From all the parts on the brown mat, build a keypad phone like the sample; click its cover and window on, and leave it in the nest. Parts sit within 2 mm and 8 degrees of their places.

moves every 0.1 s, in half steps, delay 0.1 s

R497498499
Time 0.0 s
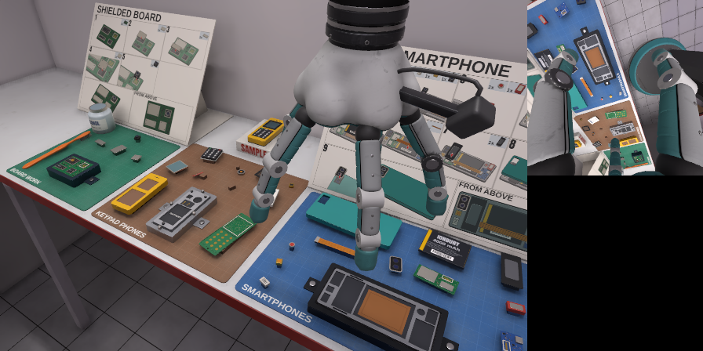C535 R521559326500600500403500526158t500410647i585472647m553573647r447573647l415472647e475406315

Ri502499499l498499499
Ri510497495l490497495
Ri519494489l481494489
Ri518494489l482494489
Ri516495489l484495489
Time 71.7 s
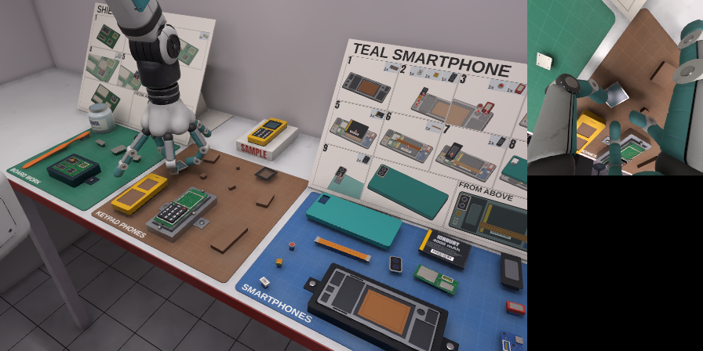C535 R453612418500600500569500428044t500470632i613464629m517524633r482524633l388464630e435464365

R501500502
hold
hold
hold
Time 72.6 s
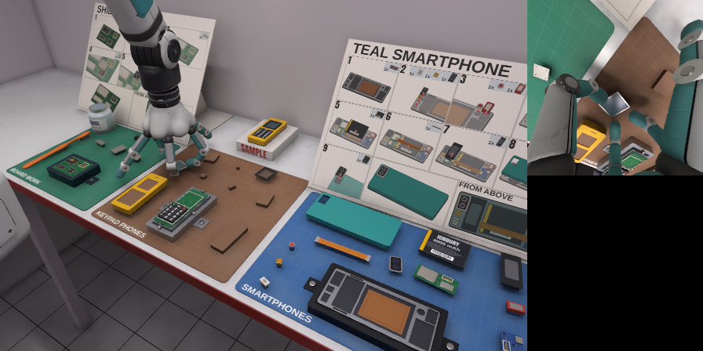C535 R453615420500600501569500427044t500470632i613464629m517524633r482524633l388464630e435466367

R499506498
hold
hold
Rm499499500r501499500
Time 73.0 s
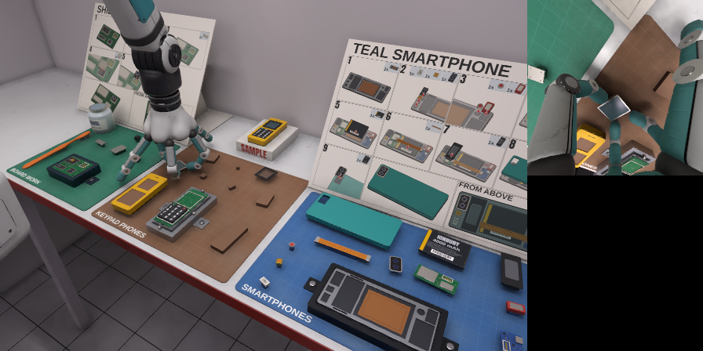C535 R453616420500600501569500427044t500470632i613464629m517524633r482524633l388464630e435468368

Rt500503500m497496500r503496500
R501498497
Rt500504500m497496500r503496500
Rt500505500m497496500r503496500
Rt500505500m497496500r503496500
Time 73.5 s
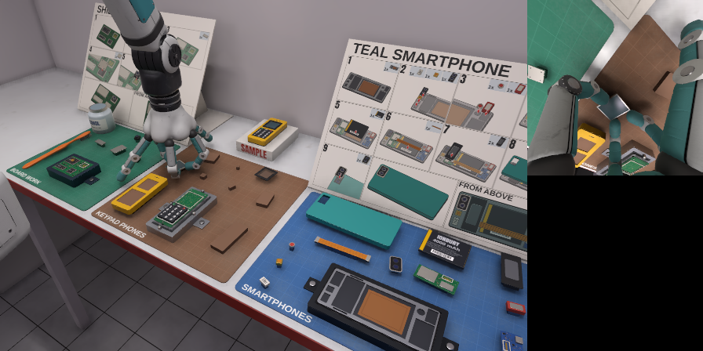C535 R453616420500600501569500427036t500473632i613464629m515520633r485520633l388464630e435468368

Rt500501499i500500501m500499499r501499499
Ri498501502m500498498r501498498l503501503
Ri496501504l505501504
Ri494502505r500499499l505501504
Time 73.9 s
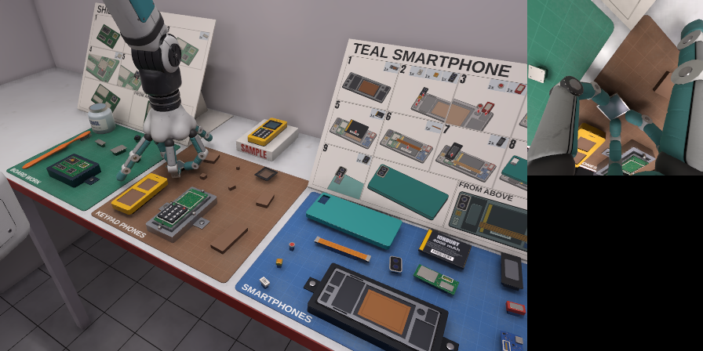C535 R453616420500600501569500427033t500474633i613464629m514519633r487519633l388464630e435467368

Ri494502505
Rl504501503
Ri496501503
hold
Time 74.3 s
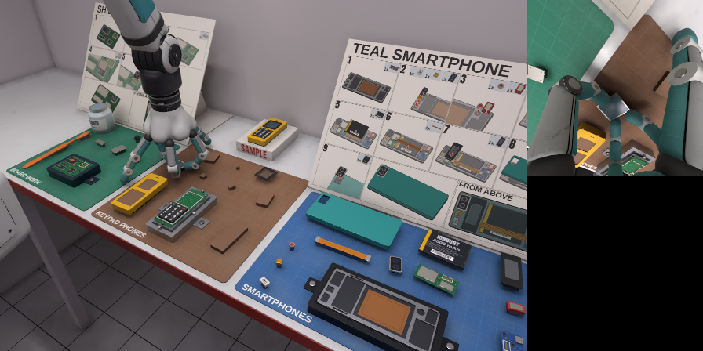C535 R453616420500600501569500427033t500473632i606466635m514519632r487519632l394465635e435468368

R501492497
R502482495
R505470485500496500500
R510460470501492502500
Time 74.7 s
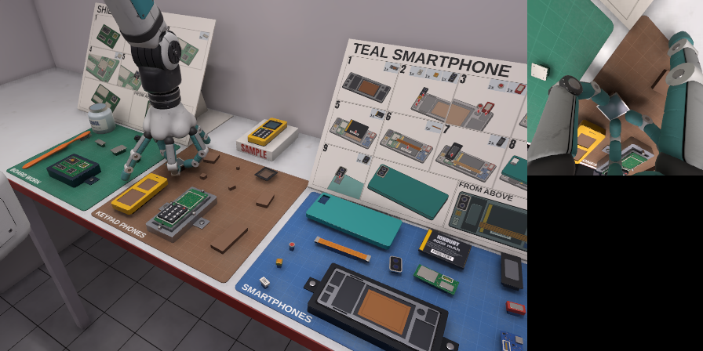C535 R453614420500600501569500428033t500473632i604466636m514519632r486519632l396466636e435466367

R518460452503490501500
R527466436503486503500t500502499r499499500
R532480421501484504500
R536494414501482504500
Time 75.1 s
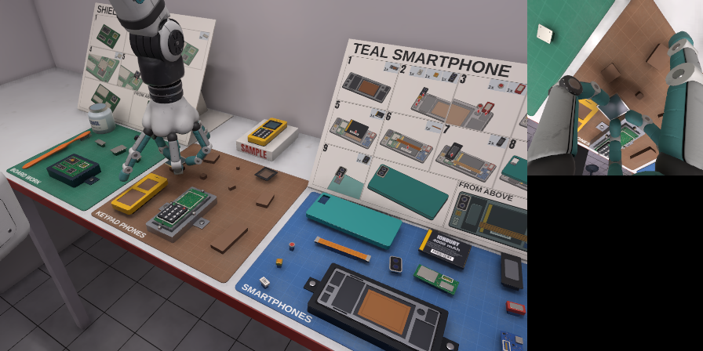C535 R457607409499600503575503434033t500473632i604466636m514519632r486519632l396466636e437458359

R534506414501482504500
R532512421501484504500
R525516437501486504500
R516520453501490502500
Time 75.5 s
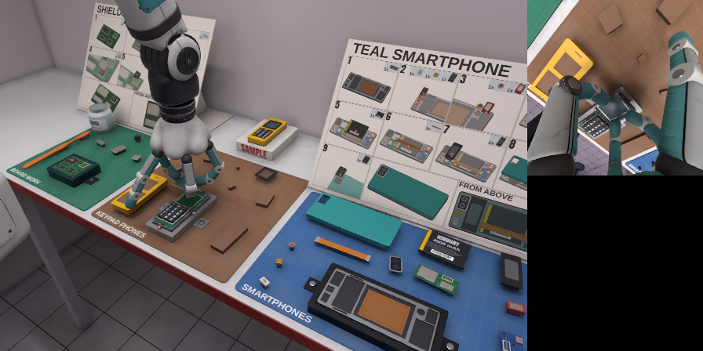C535 R464608392495600503583506444033t500474632i604466636m514519632r486519633l396466636e443454351

R509516473500494500500
R504508488
R502502495
hold
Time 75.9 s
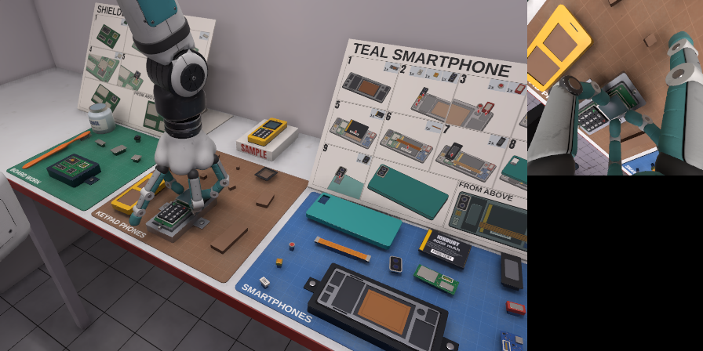C535 R466611387495600504585506447033t500474632i604466636m514519632r486519633l396466636e447455351

hold
hold
R500502500500498500500
R500504500500496500500
hold
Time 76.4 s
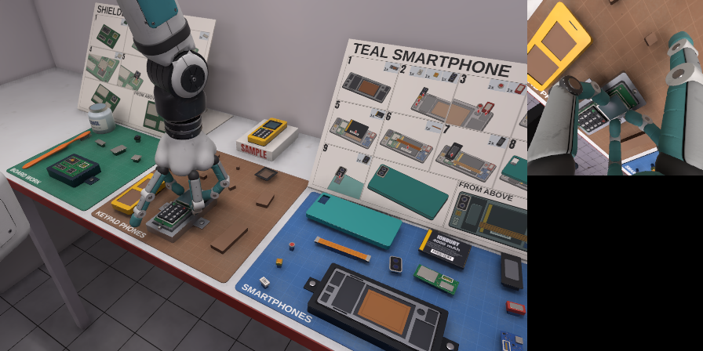C535 R466612387495600503585506448033t500474632i604466636m514519632r486519633l396466636e447456351

R499502498
hold
hold
hold
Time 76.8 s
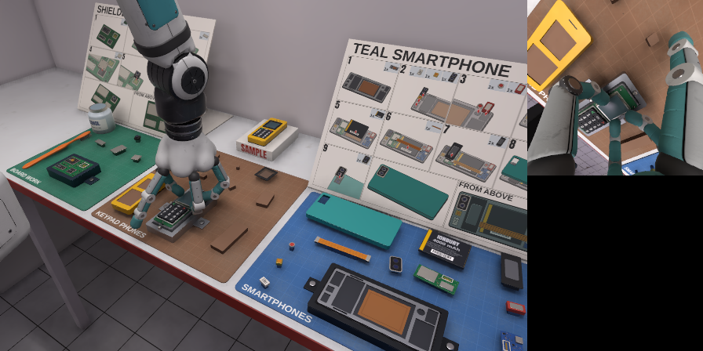C535 R466612387495600503586506449033t500473632i604466636m514519632r486519632l396466636e447456351

Rt500501499
Rt500499500m500499500r500499500
Rm500501500r500501500
Rt500499500m501501500r499501500
Rt500499500m501502500r499502500
hold
